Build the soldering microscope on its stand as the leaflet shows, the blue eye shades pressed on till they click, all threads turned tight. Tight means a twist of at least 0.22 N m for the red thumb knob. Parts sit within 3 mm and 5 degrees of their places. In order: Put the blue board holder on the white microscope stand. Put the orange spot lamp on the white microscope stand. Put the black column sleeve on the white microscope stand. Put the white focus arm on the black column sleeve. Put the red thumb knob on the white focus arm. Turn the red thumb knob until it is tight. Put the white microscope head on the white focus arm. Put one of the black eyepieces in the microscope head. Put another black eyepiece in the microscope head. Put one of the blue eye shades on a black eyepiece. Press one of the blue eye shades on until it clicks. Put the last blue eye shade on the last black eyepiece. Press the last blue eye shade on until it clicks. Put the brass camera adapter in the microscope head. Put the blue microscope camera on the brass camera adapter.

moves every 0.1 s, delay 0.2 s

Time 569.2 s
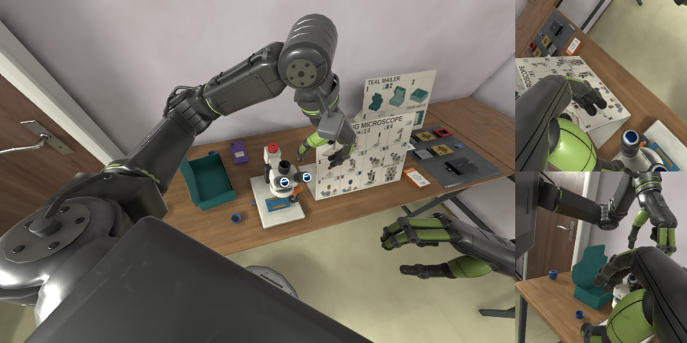C553 R564583265429571496443446562046t515516624i524577626m507577625r490540566l479539559e613594186 L535575315484599506401484495065t515493624i524413625m506414625r490460564l479461559e459559338 E526553

L499454499500500500500e502457496
L498458499e504466495
L498466499e502471494
L499473500e499474494
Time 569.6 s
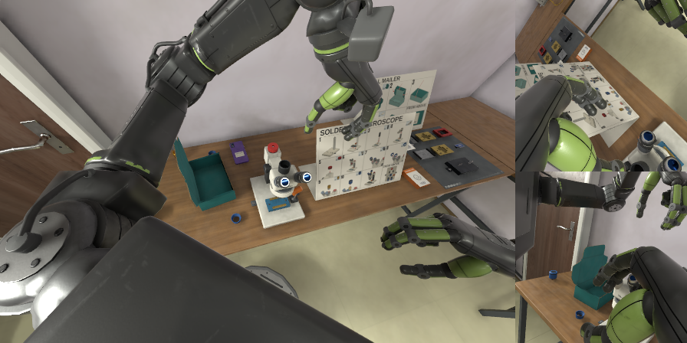C553 R564583265429571496443446562046t515516624i524577626m507577625r490540566l479539559e613594186 L535554315484599506401485495065t514493624i524413625m506414625r490460566l479461559e460539338 E526553

L498479500e500481495
L498489500
L498497500
hold
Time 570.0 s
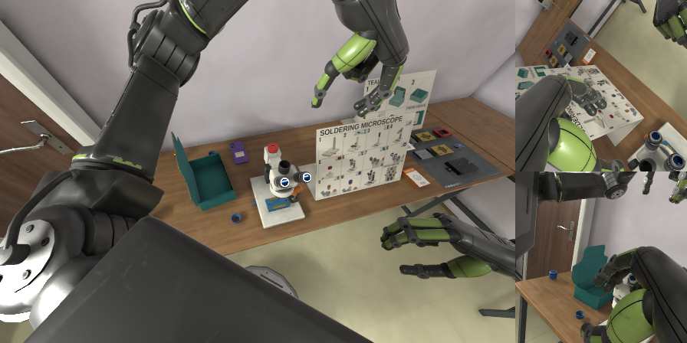C553 R564583265429571496443446562046t515516624i524577626m507577625r490540566l479539559e613594186 L535539315484599506401484495065t514493624i524413625m506414625r490460566l479461559e460529335 E526553

hold
L499500500500499500500
L499502504499495501500
L500507513496489501500
L500514524493482501500
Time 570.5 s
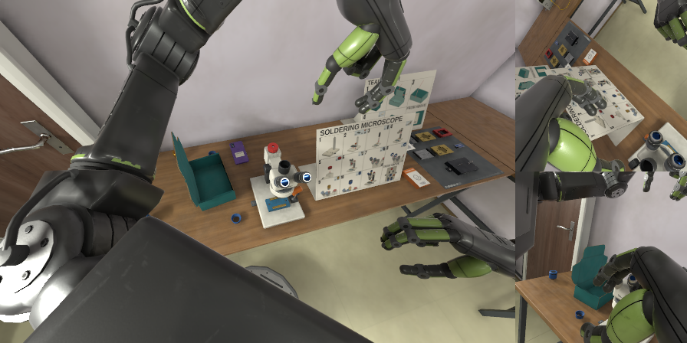C553 R564583265429571496443446562046t515516624i524577626m507577625r490540566l479539559e613594186 L535539315484599506401484494065t514493624i524413625m506414625r490460566l479461559e460528335 E526553

L499522533491474501500e489509503
L497530543490467502500e486512504
L493537551490460503500e485514504
L488545558490455504500e483515503
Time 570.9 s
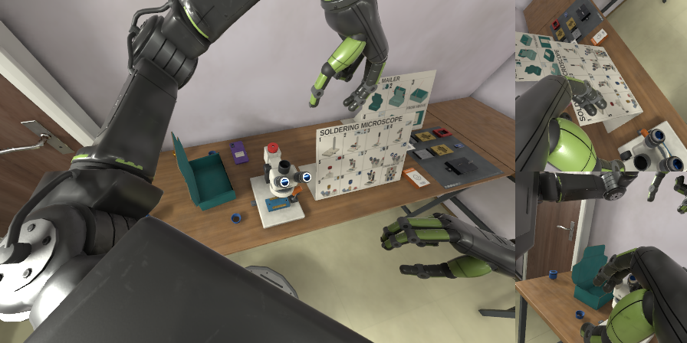C553 R564583265429571496443446562046t515516624i524577626m507577625r490540566l479539559e613594186 L535545324482598491407480470065t515493624i524413625m506414625r490460566l479461559e458531336 E526553

L479554564491451504500e481518503
L468560567493448505500e478519502
L456566568495445506500e478520501
L443571566498444508500e478523500
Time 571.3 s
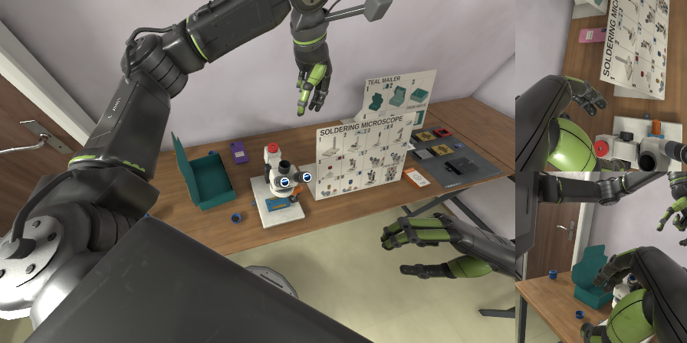C553 R564583265429571496443446562046t515516624i524577626m507577625r490540566l479539559e613594186 L530566349491593466447466422065t515493624i524413625m506414625r490460566l479461559e450539338 E526553

L431571561502446510500e477519498
L422568553506449511500e477517497
L415563544508451512500e477518495
L413555534510457512500m501500500e479516495
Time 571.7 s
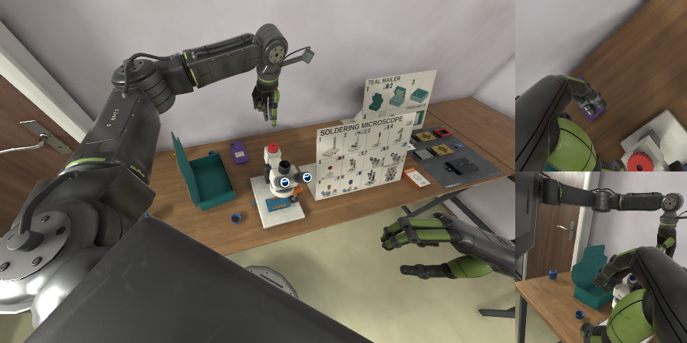C553 R564583265429571496443446562046t515516624i524577626m507577625r490540566l479539559e613594186 L511592374510591461515459410065t515493624i524413625m506414625r490460566l479461559e440547337 E526553

L415546525511463513500e482512495
L420537517511468512500e485511496
L431528511511474511500e487510495
L445519506509481509500e491508497
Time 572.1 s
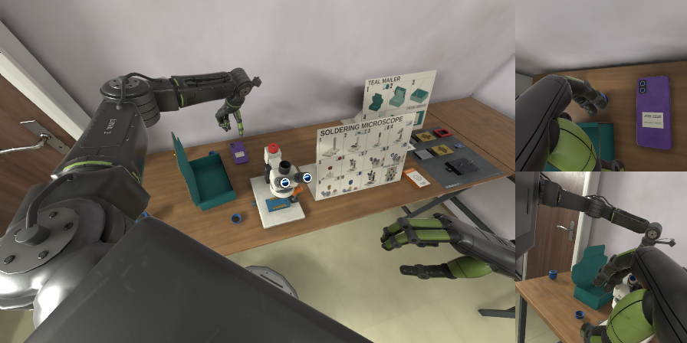C553 R564583265429571496443446562046t515516624i524577626m507577625r490540566l479539559e613594185 L470622394512598483581481445065t515493624i524413625m506414625r490460566l479461559e431554335 E526553

L461512503507487507500e493506497
L477506500504493505500e496504498
L491501499e500500500
Le501499500
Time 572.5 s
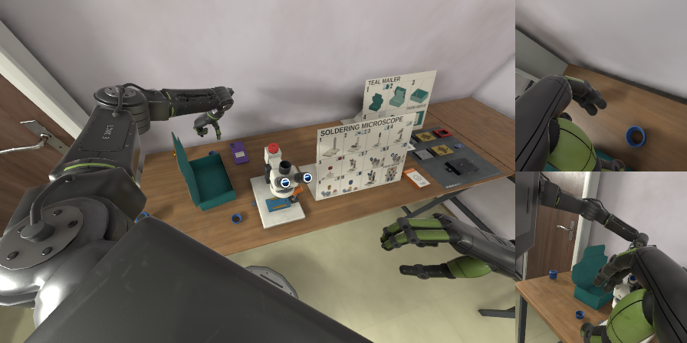C553 R564584265429571496443446562046t515516624i524577626m507577625r490540566l479539559e614594186 L446632398502600498595497470065t515493624i524413625m507414625r490460566l479461559e426558333 E526553

L501498499500500500500
hold
hold
hold
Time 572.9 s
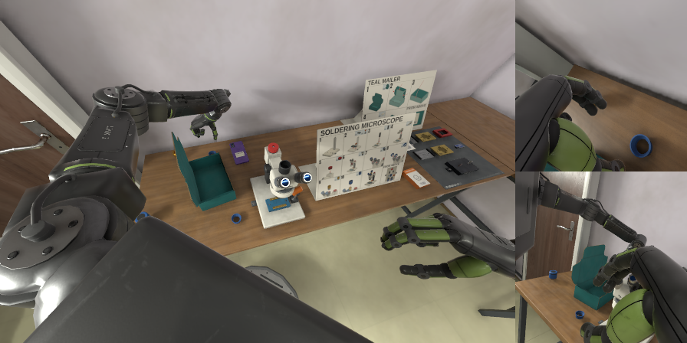C553 R564583265429571496443446562046t515516624i524577626m507577625r490540566l479539559e613594186 L442633399499600500596501474065t515493624i524413625m507414625r490460566l479461559e425558333 E526553

L501499499
L502499499
hold
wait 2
L499509498
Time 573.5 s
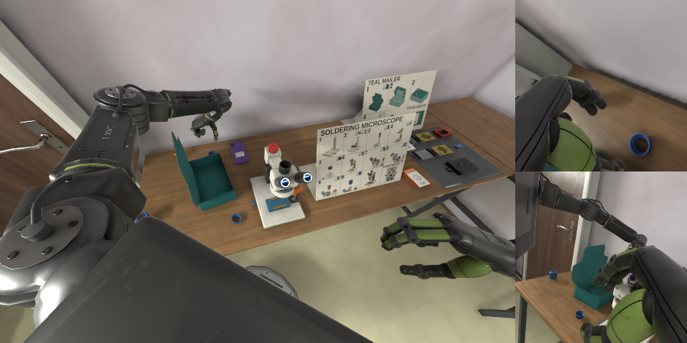C553 R564583265429571496443446562046t515516624i524577626m507577625r490540566l479539559e613594186 L442633399499600500596501474065t515493624i524413625m507414625r490460566l479461559e425558333 E526553

L499521498
L500528499
L500530500
L500526499
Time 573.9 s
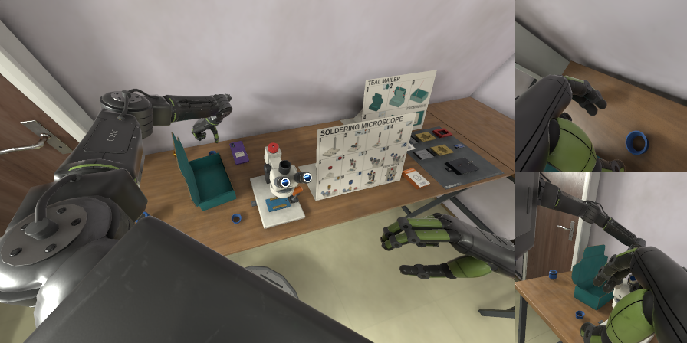C553 R564583265429571496443446562046t515516624i524577626m507577625r490540566l479539559e614594186 L442639398499600500596501474065t515493624i524413625m507414625r490460566l479461559e426560333 E526553

L500519498
L500510498
L499502499
hold
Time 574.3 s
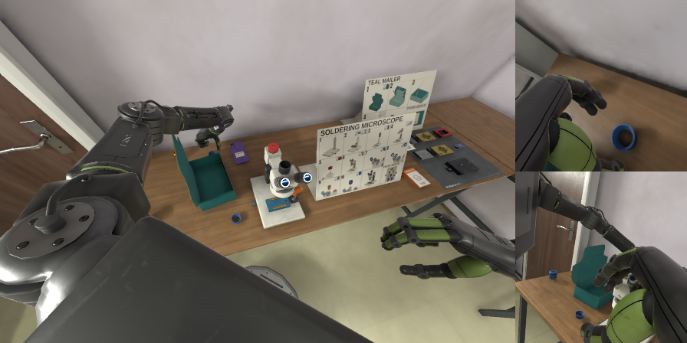C553 R564583265429571496443446562046t515516624i524577626m507577625r490540566l479539559e613594185 L442650398499600500596501474065t515493624i524413625m507414625r490460566l479461559e430567333 E526553

hold
L500507500t500495500i500505500m500505500
L500516500
L500520500500500499500i500505500m500505500
L500518500t500496500i500505500m500505500
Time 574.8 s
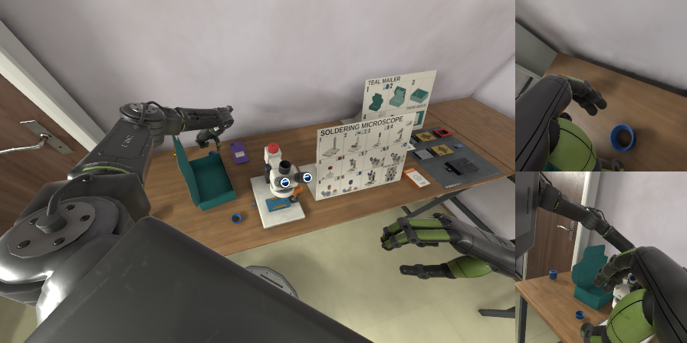C553 R564583265429571496443446562046t515516624i524577626m507577625r490540566l479539559e614594186 L442651399499600500596501474062t515492624i524415625m507415625r490460566l479461559e431568334 E526553

L500516499t500496500i500505500m500505500
L499512499t500496500i500505500m500505500
L500506499501500500500t500496500i500505500m500505500
L500501499t500496500i500505500m500504500e503498501
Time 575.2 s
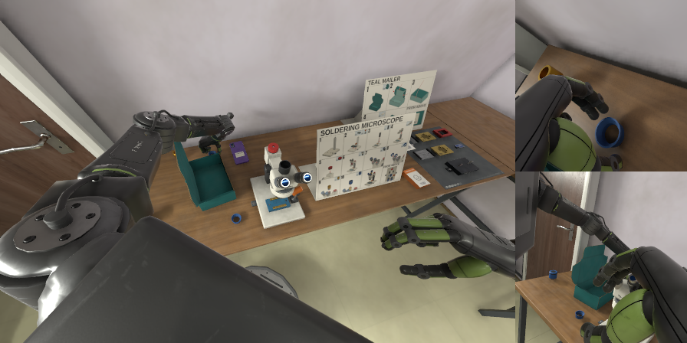C553 R564583265429571496443446562046t515516624i524577626m507577625r490540566l479539559e613594186 L442660399500600500596500474050t515486624i524422625m507422625r490460566l479461559e435573333 E526553

Lt500496500i500505500m500504500
Lt500496500i500505500m500504500
Lt500495500i500505500m500504500
Lt500495500i500505500m500504500
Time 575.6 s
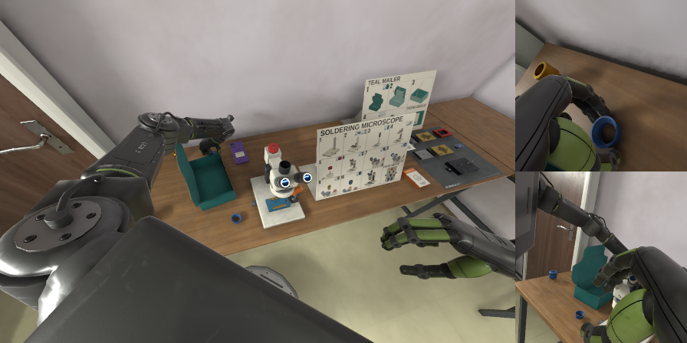C553 R564583265429571496443446562046t515516624i524577626m507577625r490540566l479539559e613594186 L442662399500600501596500474039t515482624i524428625m507428625r490460566l479461559e436574333 E526553

Lt501500500i499500500m500505500
Lt501494499i499502499m500502499r500500499
Lt501486497i499505498m499504498r500500497l500500498
Lt501480495i500508498m499506497l501500497
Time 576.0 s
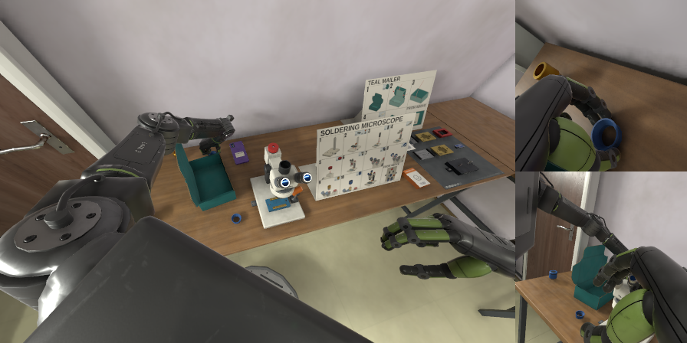C553 R564584265429571496443446562046t515516624i524577626m507577625r490540566l479539559e613594186 L442662399500600501596500474033t515480625i524432626m507431625r490460566l479461559e436574333 E526553

Lt501482496r500500497
Li499509498m500508498r500500497l501499498
Lr500500497l500500498
Lr500500497l500500498
